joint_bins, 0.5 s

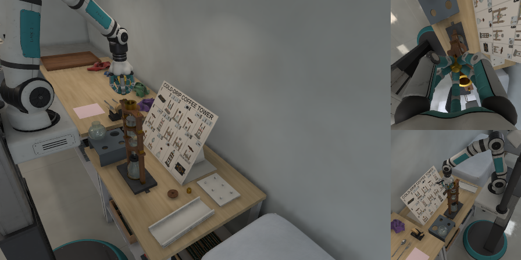R joints -25 8 123 0 48 100, 444 178 484, 1 0 -100, 26 -97 0, 19, tips 0 -18 145, 17 -6 145, 10 14 145, -10 14 145, -16 -5 145. Torso joints 882. Base. Camera 20 -925 1012, 52 66 -54, 81 -59 6

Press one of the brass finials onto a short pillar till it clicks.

128 130 131 128 123 128 7 128 128 128 128 128 128 128 128 128 128 128 128 128 128 128 128 128 128 128
